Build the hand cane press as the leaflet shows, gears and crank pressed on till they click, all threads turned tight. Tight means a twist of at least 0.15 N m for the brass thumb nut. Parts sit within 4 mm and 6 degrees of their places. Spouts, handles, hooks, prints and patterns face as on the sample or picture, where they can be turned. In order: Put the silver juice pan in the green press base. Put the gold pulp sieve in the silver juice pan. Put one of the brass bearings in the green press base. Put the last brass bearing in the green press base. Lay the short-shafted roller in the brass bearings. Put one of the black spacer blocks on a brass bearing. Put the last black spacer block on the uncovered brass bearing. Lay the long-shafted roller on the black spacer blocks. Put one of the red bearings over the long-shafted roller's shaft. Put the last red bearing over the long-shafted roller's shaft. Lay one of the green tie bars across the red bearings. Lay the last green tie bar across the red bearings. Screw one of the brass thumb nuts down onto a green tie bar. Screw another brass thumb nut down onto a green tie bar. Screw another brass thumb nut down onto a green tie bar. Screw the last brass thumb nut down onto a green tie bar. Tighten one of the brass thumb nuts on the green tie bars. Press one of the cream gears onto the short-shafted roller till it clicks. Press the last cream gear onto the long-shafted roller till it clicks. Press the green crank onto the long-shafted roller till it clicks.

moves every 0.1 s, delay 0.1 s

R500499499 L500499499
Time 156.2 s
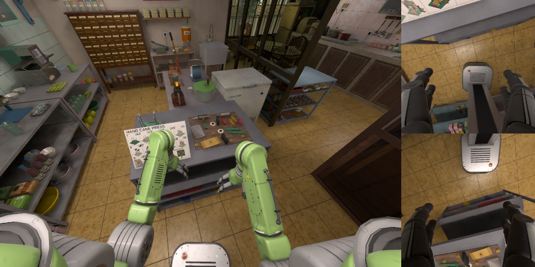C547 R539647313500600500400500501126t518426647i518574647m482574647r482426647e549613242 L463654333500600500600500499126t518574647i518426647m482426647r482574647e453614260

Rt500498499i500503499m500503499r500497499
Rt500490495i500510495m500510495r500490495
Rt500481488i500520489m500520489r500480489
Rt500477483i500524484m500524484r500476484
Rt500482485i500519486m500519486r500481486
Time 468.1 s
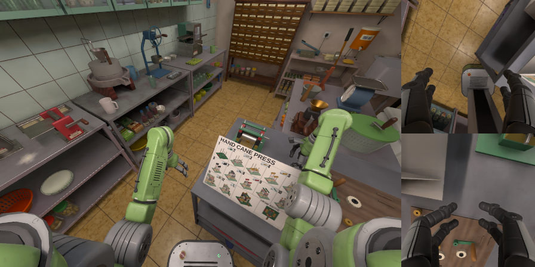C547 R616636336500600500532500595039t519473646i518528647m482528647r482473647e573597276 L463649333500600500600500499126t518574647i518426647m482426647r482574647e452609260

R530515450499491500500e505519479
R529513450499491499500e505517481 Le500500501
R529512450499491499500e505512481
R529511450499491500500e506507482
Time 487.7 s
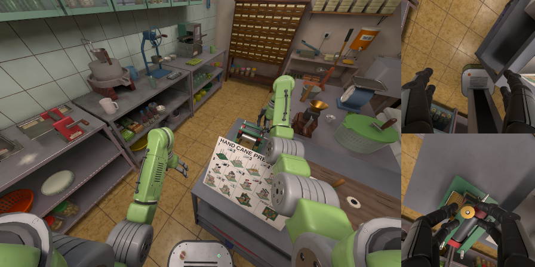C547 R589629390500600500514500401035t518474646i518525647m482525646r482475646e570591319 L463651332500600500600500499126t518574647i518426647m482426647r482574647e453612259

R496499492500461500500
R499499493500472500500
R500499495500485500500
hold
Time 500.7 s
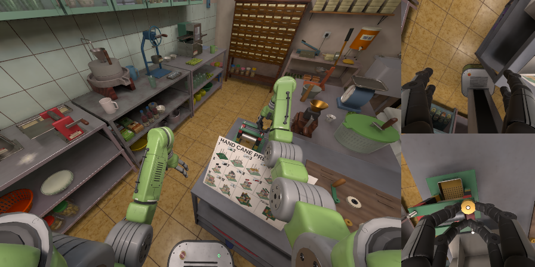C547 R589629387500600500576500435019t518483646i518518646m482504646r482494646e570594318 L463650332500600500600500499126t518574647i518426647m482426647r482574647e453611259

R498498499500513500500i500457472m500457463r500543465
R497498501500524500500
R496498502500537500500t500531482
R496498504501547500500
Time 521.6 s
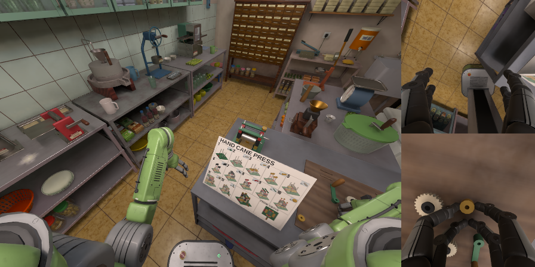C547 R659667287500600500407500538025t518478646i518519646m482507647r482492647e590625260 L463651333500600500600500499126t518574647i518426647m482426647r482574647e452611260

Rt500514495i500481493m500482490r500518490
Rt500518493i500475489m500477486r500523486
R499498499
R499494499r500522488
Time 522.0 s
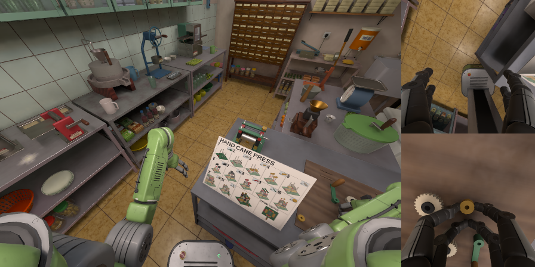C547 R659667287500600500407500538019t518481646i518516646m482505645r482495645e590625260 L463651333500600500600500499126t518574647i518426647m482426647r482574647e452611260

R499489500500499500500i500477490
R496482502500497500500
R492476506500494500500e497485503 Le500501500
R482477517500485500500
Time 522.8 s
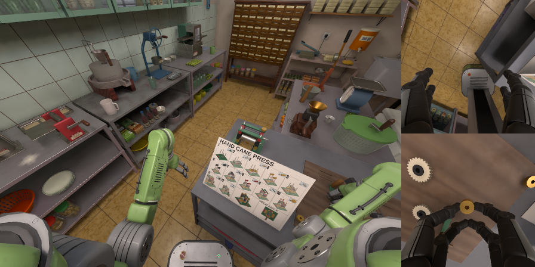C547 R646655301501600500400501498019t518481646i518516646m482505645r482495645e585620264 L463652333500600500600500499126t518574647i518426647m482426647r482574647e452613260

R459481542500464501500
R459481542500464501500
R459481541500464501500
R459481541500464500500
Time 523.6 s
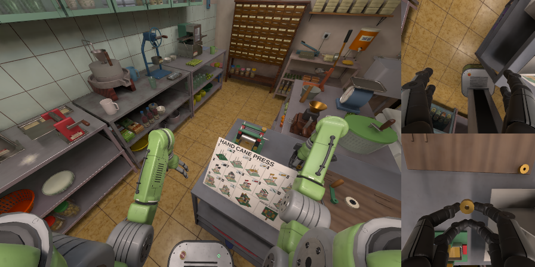C547 R611639338501600499454499411019t518481646i518516646m482505645r482495645e572606277 L463652333500600500600500499126t518574647i518426647m482426647r482574647e453612260

R459481541501465500500
R460481541501464501500
R460481541501465501500
R462482538501468500500
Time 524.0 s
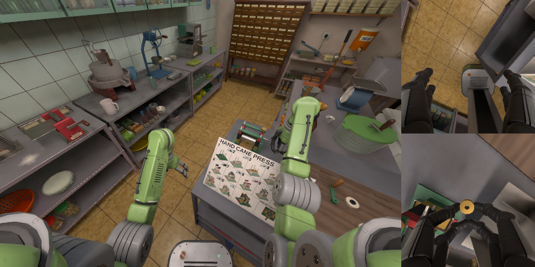C547 R594631357500600500506500400019t518481646i518516646m482505645r482495645e568598288 L463652333500600500600500499126t518574647i518426647m482426647r482574647e453613260

R466483534501471500500
R473486528501476500500
R479489521501481500500
R486493513501488500500
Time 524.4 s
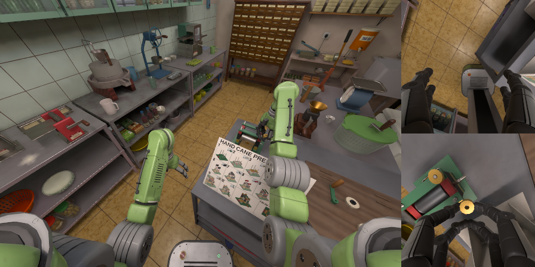C547 R580625370501600500545499411019t518481646i518516646m482505645r482495645e563591300 L463652332500600500600500499126t518574647i518426647m482426647r482574647e453612259

R491495507501493501500
R496497503
R499498500500499500500
hold
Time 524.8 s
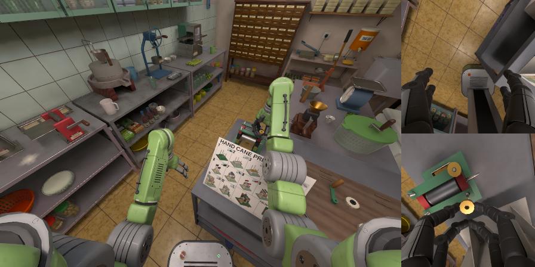C547 R577624374500600500554500416019t518481646i518516646m482505645r482495645e562589303 L463652332500600500600500499126t518574647i518426647m482426647r482574647e453612259

hold
hold
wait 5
R502500500501501500500
R504501502502503501500
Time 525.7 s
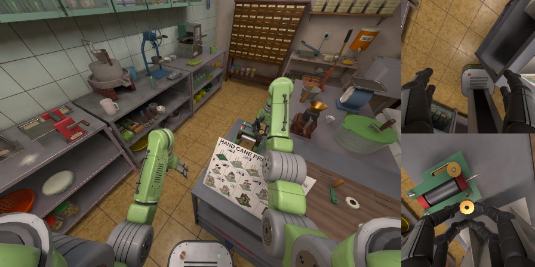C547 R577624374500600500554500416019t518481646i518516646m482505645r482495645e562589303 L463652332500600500600500499126t518574647i518426647m482426647r482574647e453612259

R506503503502504501500e504502503
R507505503502503501500e504501501
R504505501
R501504499500501500500
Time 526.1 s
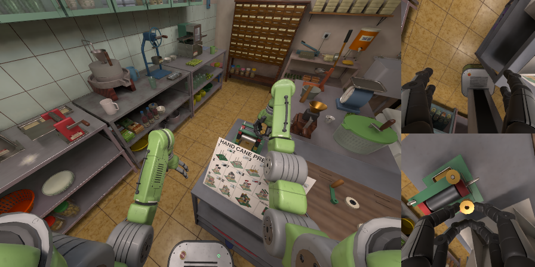C547 R580626376499600502550503413019t518481646i518516646m482505645r482495645e563590304 L463653332500600500600500499126t518574647i518426647m482426647r482574647e453613259

R499504499
R499504499
R499505499
R499506498
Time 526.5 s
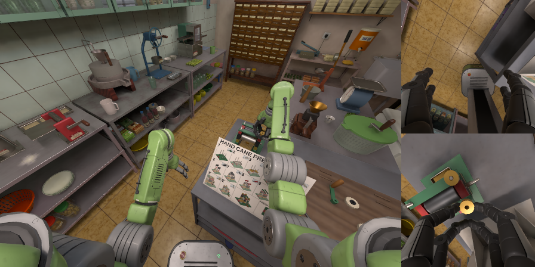C547 R580628376499600502549502413019t518481646i518516646m482505645r482495645e564592304 L463653332500600500600500499126t518574647i518426647m482426647r482574647e453613259

R499506498
R500505499
hold
hold
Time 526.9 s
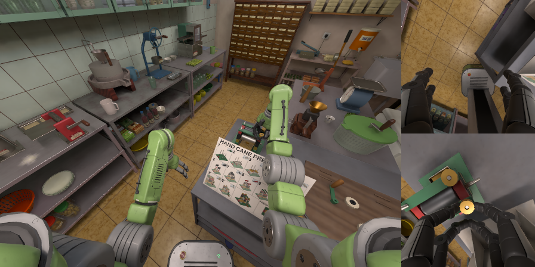C547 R580631376499600502550502413019t518481646i518516646m482505645r482495645e564594304 L463653332500600500600500499126t518574647i518426647m482426647r482574647e453613259

R499500500500511500500t500520491i500472486m500473483r500526484
R498500502500523501500t500530484i500460474m500462470r500538471
R498500504500536501500t500532482i500457471m500460467r500540468
R498499506500546501500m500460467
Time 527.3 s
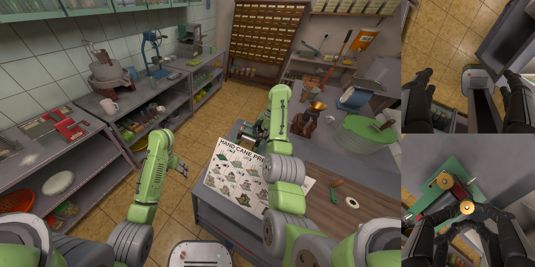C547 R580631377499600502528503404018t518482645i518516645m482504645r482495645e564593304 L463653332500600500600500499126t518574647i518426647m482426647r482574647e453613259

R499499507500553501500r500540468
R501499508500556502500
R503499507500558502500
R505499506500558501500e503489507
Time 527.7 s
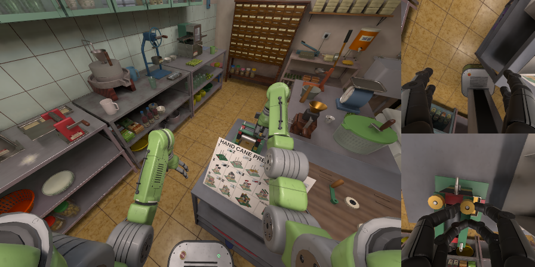C547 R580631380499600502451501413018t518482645i518516645m482504645r482495645e563587305 L463653332500600500600500499126t518574647i518426647m482426647r482574647e453613259

R506499505499558501500e504494507
R507499504500558502500e505498506
R508499502500558501500e505499503
R508499500500558501500e504499503
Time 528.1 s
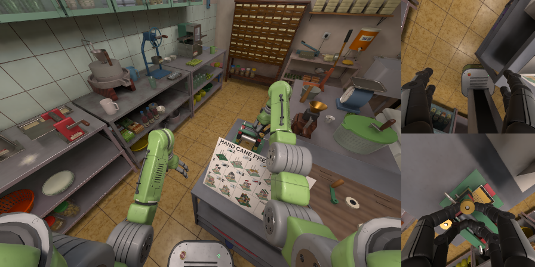C547 R583631383499600503402499481018t518482645i518516645m482504645r482495645e565584307 L463652332500600500600500499126t518574647i518426647m482426647r482574647e453612259

R508499498500558502500e505500501
R508499496500558502500e505500500
R507500494499558502500e504500498
R506500493499558502500e503502497
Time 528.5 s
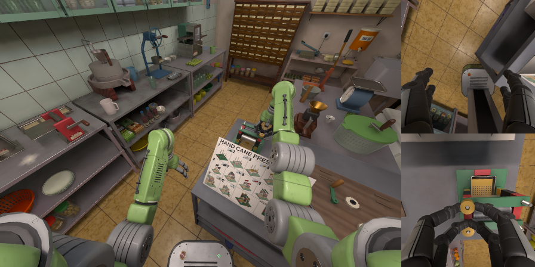C547 R586631382499600503416498554018t518482645i518516645m482504645r482495645e567584307 L463652332500600500600500499126t518574647i518426647m482426647r482574647e453612259

R504500492500559501500e502503496
R503500491500559501500e501503495
R501500490500558502500e500504495
R499500490500558502500e499503494
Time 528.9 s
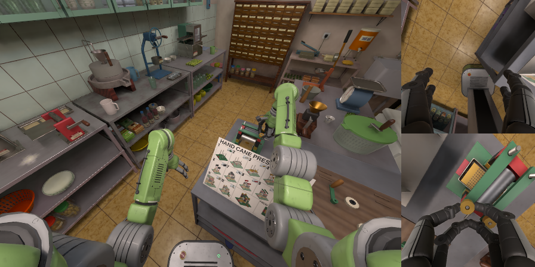C547 R588632379499600503487497599018t518482645i518516645m482504645r482495645e567585305 L463653332500600500600500499126t518574647i518426647m482426647r482574647e453613260

R497500491499559502500e498500494 Le500501501
R496500491499559502500e497502495
R494499493500558501500e496503496
R493499494500558501500e496503496
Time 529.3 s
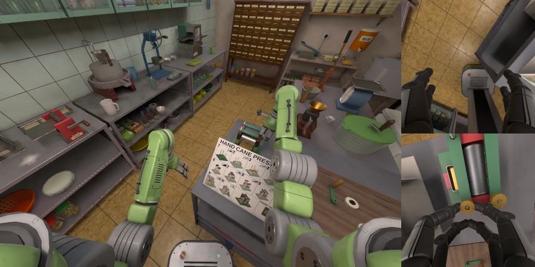C547 R587632375499600503575499567018t518482645i518516645m482504645r482495645e567586302 L463653333500600500600500499126t518574647i518426647m482426647r482574647e453613260

R492499495500558502500e496500497 Le500501501
R491499497499558502500e496501500
R491499499499556501500e496497500 Le500502501
R492499500499552501500e496498501
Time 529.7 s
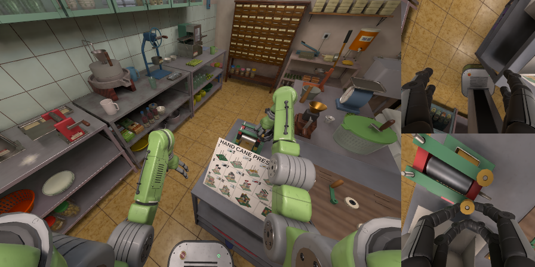C547 R584632374499600503599502487018t518482645i518516645m482504645r482495645e565587300 L463653332500600500600500499126t518574647i518426647m482426647r482574647e453613260

R494499501500541501500t501531484i499457471e498498502
R496499501500529501500i499457471
R498499500500516501500i499457471
Ri499457471
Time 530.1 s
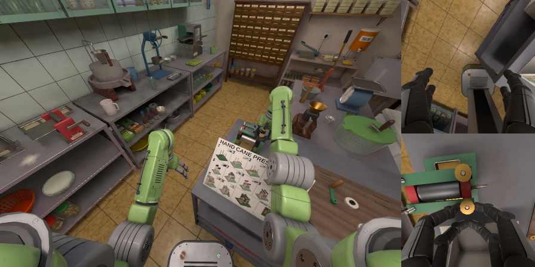C547 R581632375499600502580502440018t518482645i518516645m482504645r482495645e564586300 L463653332500600500600500499126t518574647i518426647m482426647r482574647e453614260

Rt500531483i499457471
Ri499457471
Ri499457471
Ri499457471
Rt500524489i499465481m500467478r500532478
Rt500509497i500487495m500488494r500512494
R500499499500499500500t500499500i500500501m500501500r500500501
R500500499499498499500t500499500i500501500r500499500
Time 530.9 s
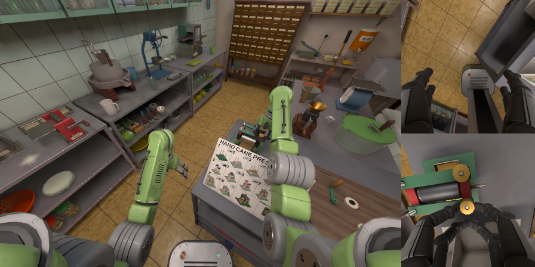C547 R581632375499600502577503436020t518481646i518516646m482505646r482495645e564586300 L463653332500600500600500499126t518574647i518426647m482426647r482574647e453614260

R500500499498496499500t500499499i500501499m500501499r500499499
R501500499499488499500t500499499i500502499m500501499r500498499
R503499499500478499500t500495500i500506500m500506500r500493500
R505499501500466500500t500491501i500509501m500515501r500485501
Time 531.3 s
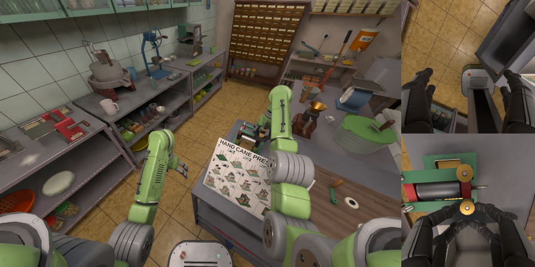C547 R582632375500600501585500447025t518478645i518519645m482508645r482492645e563585301 L463653332500600500600500499126t518574647i518426647m482426647r482574647e453614260

R506498504500456500500t500494501m500516501r500485501e505507509
R504497506500449500500t500498501i500502501r500489501e504509512 Le500496499
R501497508500445500500t500502500e503508512 Le500494500
R499497506501445499500t500503500r500497500e501502508
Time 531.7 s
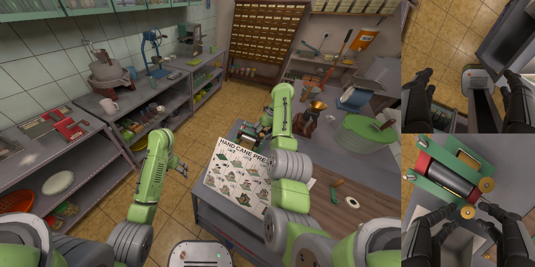C547 R584631376500600500600500502039t518471646i518527647m482523646r482478646e565587304 L463652332500600500600500499126t518574647i518426647m482426647r482574647e453612259

R498499502501445499500
R499498500500444500500m500501500
R500499499500444500500e501500503
R500499499500444500500
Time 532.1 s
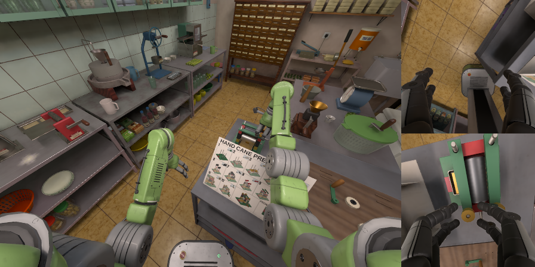C547 R584630378500600500558500582035t518474646i518525647m482525646r482475646e565589306 L463652332500600500600500499126t518574647i518426647m482426647r482574647e453611259

R499500498500444499500e500499501
R499499499500444499500 Le500503501
R499499499500444500500e500499502
R500500499500444500500e500497501
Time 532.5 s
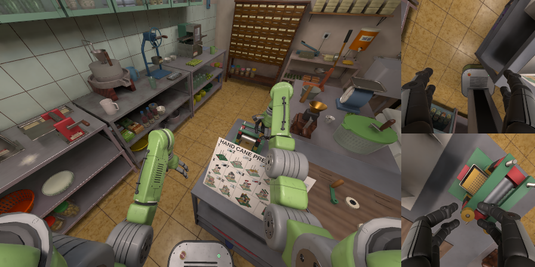C547 R584630378500600500478500598035t518474646i518525647m482525646r482475646e565589306 L463652332500600500600500499126t518574647i518426647m482426647r482574647e453611259

R500497499501444500500e500496501
R499500498500445500500e500501501
R499499498500445499500e500501502
R499499499500444499500e500500502
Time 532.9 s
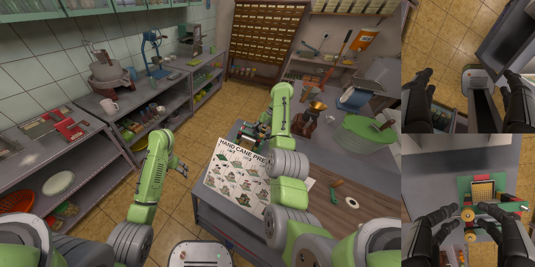C547 R584631378500600500413499550035t518474646i518525647m482525646r482475646e565589306 L463653332500600500600500499126t518574647i518426647m482426647r482574647e452612259

R500499499500444500500e500499502
R500499499500444500500e500500502
R500499498500444500500e500500501
R499499498500444499500e499500501
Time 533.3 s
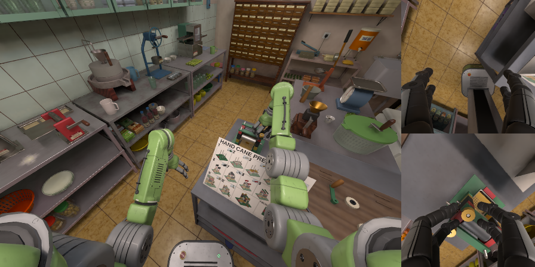C547 R584631378500600500402500480035t518474646i518525647m482525646r482475646e565589306 L463652332500600500600500499126t518574647i518426647m482426647r482574647e453612259

R499499499501444499500e499500501
R498499499501444500500
R497499499500444500500e499501502
R494499498500444499500e497498500 Le500500501
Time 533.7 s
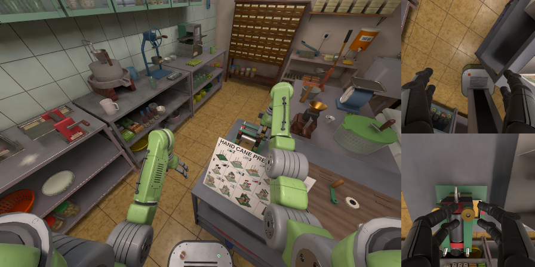C547 R583631378500600501459500409035t518474646i518525647m482525646r482475646e565590306 L463653332500600500600500499126t518574647i518426647m482426647r482574647e453612259

R492499497500445499500e496503500
R492499494500447500500e497509498
R493499492500451500500
R497498493500461500500
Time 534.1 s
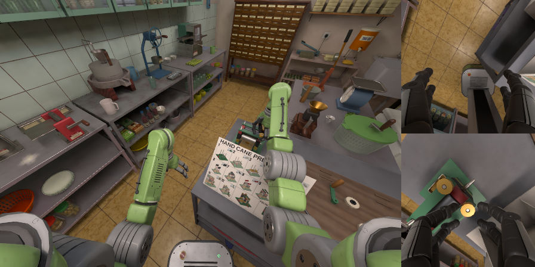C547 R581631377500600500529500404035t518474646i518525647m482525646r482475646e564591305 L463652332500600500600500499126t518574647i518426647m482426647r482574647e453612259

R499500494500472500500
R500500496500485500500
R500499498
hold
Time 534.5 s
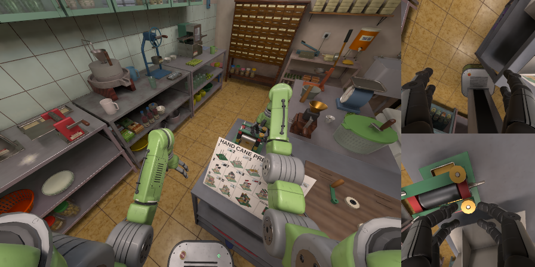C547 R580630375500600501567500426035t518474646i518525647m482525646r482475646e563594304 L463652332500600500600500499126t518574647i518426647m482426647r482574647e453612259

hold
Rt500502500i500497500m500498500r500502500
Rt500504500i500495500m500496500r500504500
Rt500504500i500495500m500496500r500504500
Rt500504500i500494500m500496500r500504500
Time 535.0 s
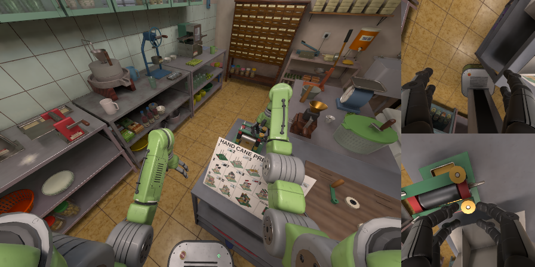C547 R580630375500600500567500426029t518477646i518522647m482523646r482477646e564593304 L463652332500600500600500499126t518574647i518426647m482426647r482574647e453612259

Rt500504500i500494500m500496500r500504500
Rt500504500i500499499m500496500r500504500
Rt500504500i500500499m500496500r500504500
Rt500499500m500496500r500504500
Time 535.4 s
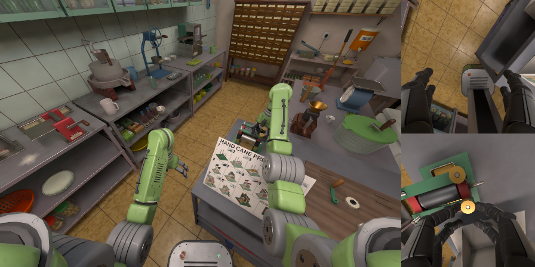C547 R580630375500600500567500425023t518481647i518520647m482518646r482482646e564593304 L463652332500600500600500499126t518574647i518426647m482426647r482574647e453612259

Rm500496500r500504500
Rm500496500r500504500
Rm500496500r500504500
Rm500495500r500504500
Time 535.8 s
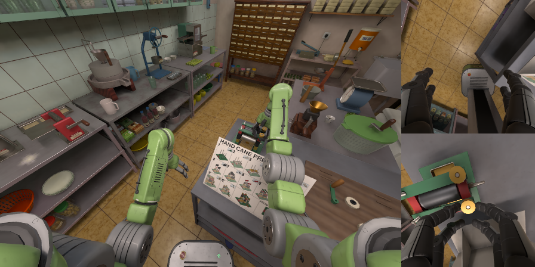C547 R580630375500600500567500425025t518480647i518520647m482514646r482486646e564593304 L463652332500600500600500499126t518574647i518426647m482426647r482574647e453612259

Rm500495500r500505500
Rm500495500r500505500
Rm500495500r500505500
Rm500495500r500505500
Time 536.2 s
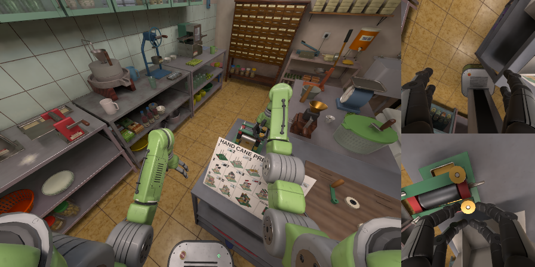C547 R580630375500600500567500425025t518480647i518520647m482508647r482492647e564593304 L463652332500600500600500499126t518574647i518426647m482426647r482574647e453612259

Rt500512496i500482494m500484492r500516492
Rt500525489i500466483m500469479r500531479
Rt500532481i500455470m500459465r500541465
Rt500531482i500456471m500460467r500540467
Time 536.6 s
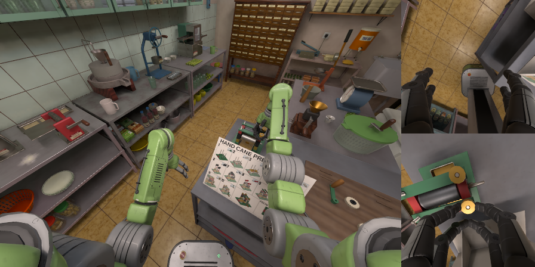C547 R580630375500600500567500425019t518483646i518518646m482505645r482495645e564593304 L463652332500600500600500499126t518574647i518426647m482426647r482574647e452612259

R499499499500502500500t501532482i500455471m500459467r500541467
R498498500500510500500
R498498501500521500500
R497498503501534500500
